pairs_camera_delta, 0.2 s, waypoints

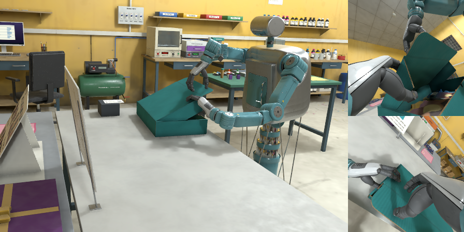R 132 -148 1811, 12 94 32, -94 21 -26, 61, tips 16 9 125, 22 84 125, 4 85 125. L 103 -45 1775, -55 16 82, 49 86 16, 69, tips 15 -11 124, 21 -95 126, 4 -95 125. Base. Camera 568, 5 -96 -27

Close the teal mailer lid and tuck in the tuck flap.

R: position x=+3 y=+5 z=+2 rotation rx=-1.6 ry=-1.2 rz=+3.8 grip=+1 thumb thumb_x=-1 thumb_y=+0 thumb_z=+0 index index_x=+0 index_y=+0 index_z=+0 middle middle_x=+0 middle_y=+0 middle_z=+0 | L: position x=+0 y=-1 z=+0 grip=-16 thumb thumb_x=+1 thumb_y=-10 thumb_z=-1 index index_x=-1 index_y=+7 index_z=+1 middle middle_x=+0 middle_y=+3 middle_z=+0 | base forward=+0 left=-1 turn_left=+0.0
